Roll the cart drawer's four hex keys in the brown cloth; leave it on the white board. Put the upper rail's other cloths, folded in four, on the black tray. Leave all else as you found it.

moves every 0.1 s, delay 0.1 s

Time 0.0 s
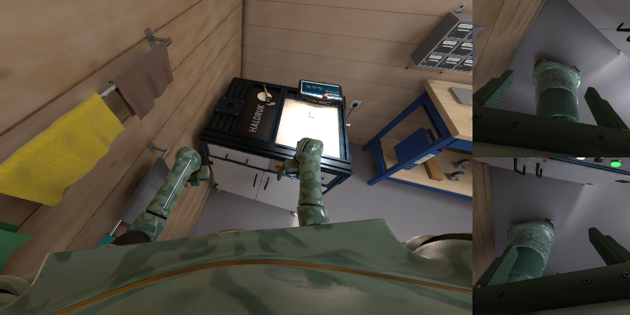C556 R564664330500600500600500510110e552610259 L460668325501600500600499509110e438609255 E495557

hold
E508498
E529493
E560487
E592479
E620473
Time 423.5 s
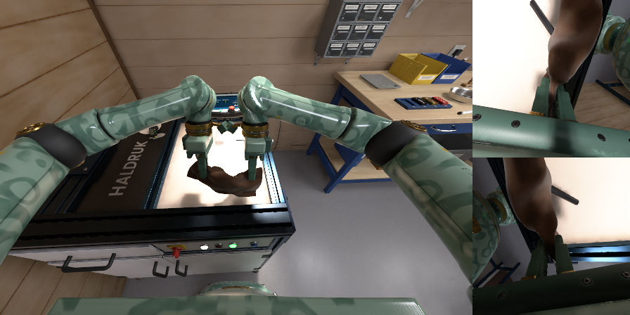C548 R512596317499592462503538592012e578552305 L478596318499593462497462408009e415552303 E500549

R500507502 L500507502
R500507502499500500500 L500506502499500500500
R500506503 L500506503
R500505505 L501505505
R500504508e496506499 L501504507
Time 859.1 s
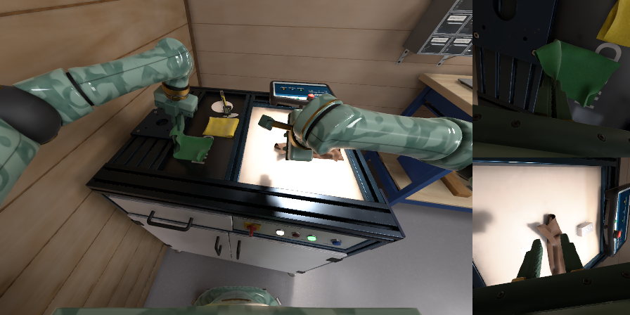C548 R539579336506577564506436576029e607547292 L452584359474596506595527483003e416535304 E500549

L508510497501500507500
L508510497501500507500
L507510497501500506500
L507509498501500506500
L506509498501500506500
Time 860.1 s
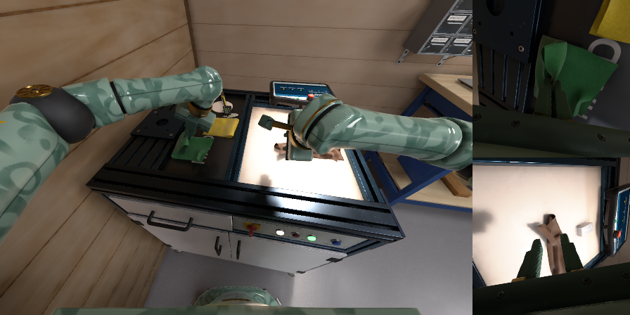C548 R539579336506577564506436576029e607547292 L458592357455589509588546485003e427536307 E500549

hold
L502503499501500502500
L504507498501500504500
L505508498501500505500
L506508498501500504500
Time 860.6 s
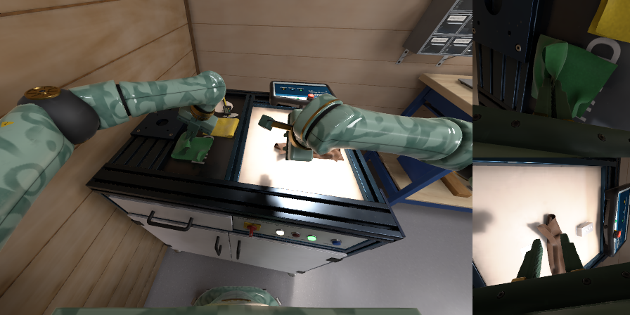C548 R539579336506577564506436576029e607547292 L460594357452587510586549486003e428537307 E500549

L505508498501500504500
L505508498501500505500
L504507498500500504500
L503507498500500502500
L502508499501500502500
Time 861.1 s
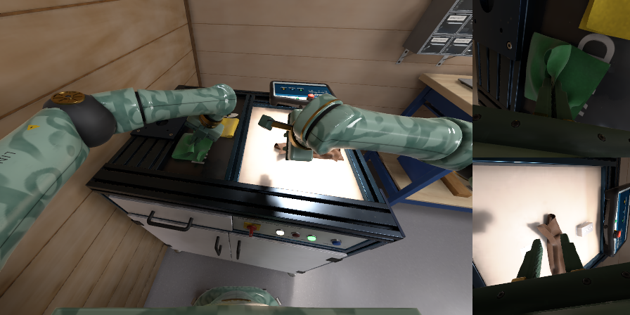C548 R539579336506577564506436576029e607547292 L462599356446583511582555486003e434540307 E500549

L502508499501500502500
hold
hold
hold
hold
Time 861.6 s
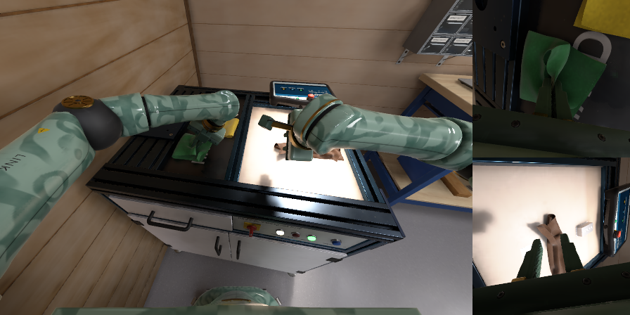C548 R539579336506577564506436576029e607547292 L463602356444582512581557487003e436541308 E500549

hold
hold
L499501499499500497500
L499503499499500494504
L500503500499500491500
L501501500498500489506
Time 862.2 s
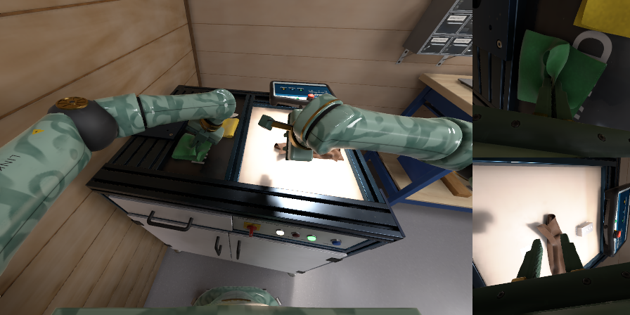C548 R539579336506577564506436576029e607547292 L463602356448585511583553487003e434542307 E500549

L502500499498500488500
L502501499498500488505
L502501499498500488500
L502500499498500488508
L503500499498501488500
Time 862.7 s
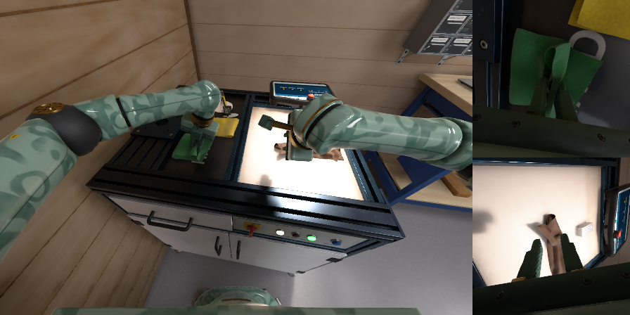C548 R539579336506577564506436576029e607547292 L464603356470595507594531485022e425544306 E500549

L504500499498501487508
L504500499498500486500
L504500498497500485508
L504499498497500485500
L504499499498500487500
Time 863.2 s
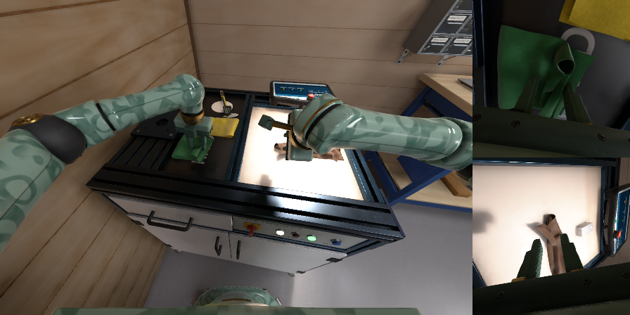C548 R539579336506577564506436576029e607547292 L466603355496600502598505483037e417547303 E500549

L503499499499500492500
hold
hold
hold
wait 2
L503500498
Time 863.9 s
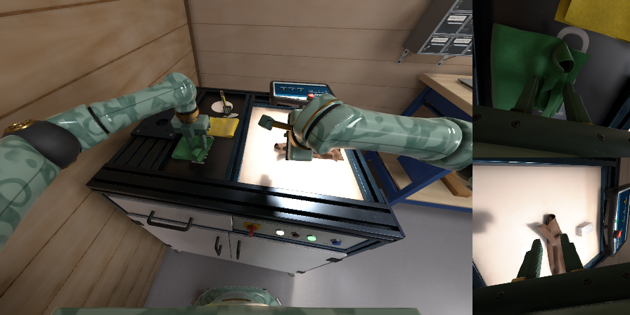C548 R539579336506577564506436576029e607547292 L467603355505600501598495483037e414549302 E500549

L506501497
L508501497
L508501496
L508500496
L508500496
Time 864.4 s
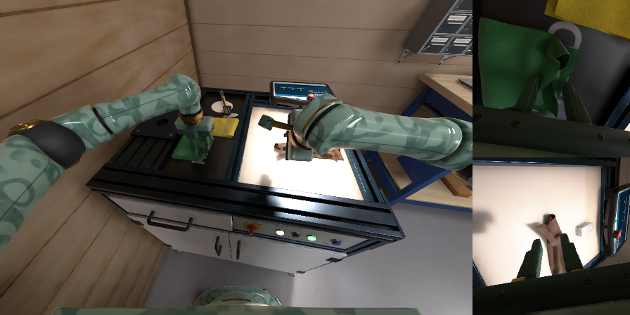C548 R539579336506577564506436576029e607547292 L470604354505600501598495483037e415550302 E500549

L508499496
L507499496e504504500
L507499496
L508500496
L508500497
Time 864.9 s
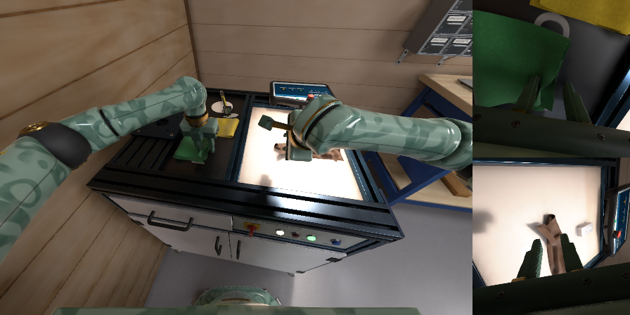C548 R539579336506576564506436576029e607547292 L475604352505600501598495483037e417551303 E500549

L509500498
L509499497
L509499497
L508499498
L508499498
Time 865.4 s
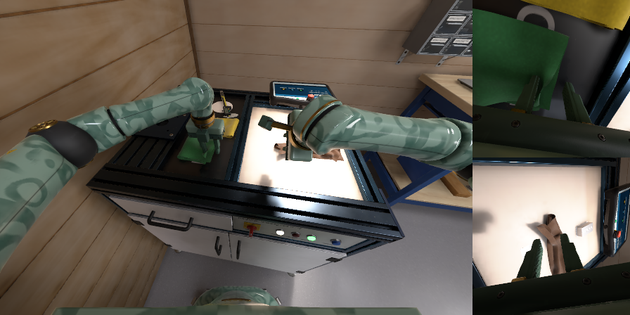C548 R539579336506577564506436576029e607547292 L480604350505600501598495483037e420551304 E500549

L507495498
L505490499
L504488499
L503488499
L499484500500500501500
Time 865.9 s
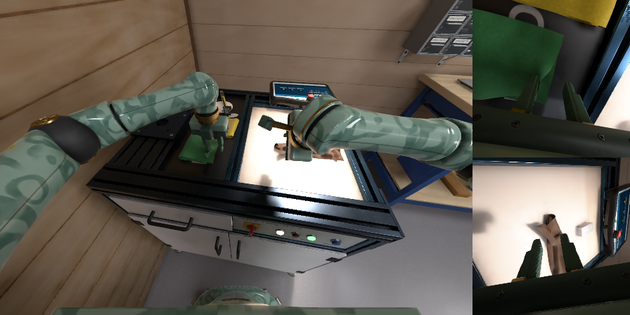C548 R539579336506577564506436576029e607547292 L483601350505600501598495483037e422549305 E500549

L495480500500500503500
L493478500501500503500
L493479501501500503500
L495487500
L499495500
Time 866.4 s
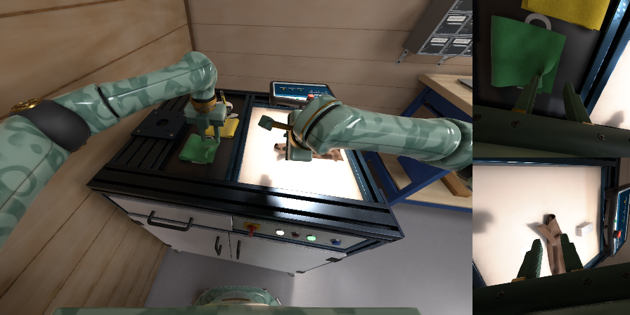C548 R539579336506577564506436576029e607547292 L480590350501600502599500483037e422541305 E500549

L500499500
hold
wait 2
L492504498500504499490
L484508496499508498479
L480510496499509497500
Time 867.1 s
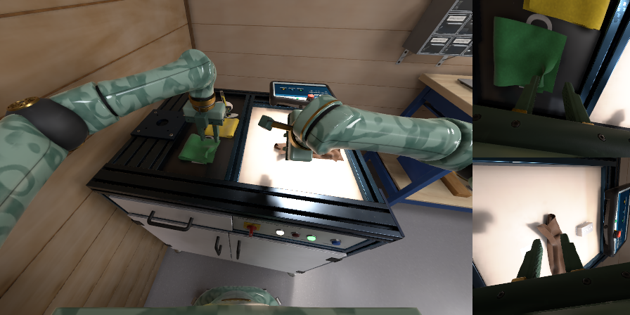C548 R539579336506577564506436576029e607547292 L478590350501600502598499481027e420541305 E500549

L481510496499509497491
L481510496499509497500
L483510496499508497500
L488511497499505498500
L495513498
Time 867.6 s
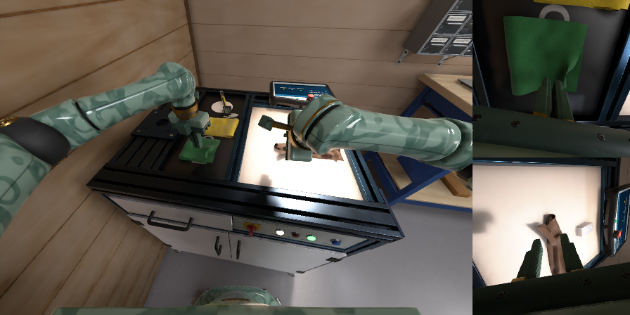C548 R539579336506577564506436576029e607547292 L468596348507600499593493464005e410548301 E500549

L499514498
L499513499500500499500
L499510499
L500506499
L500504499
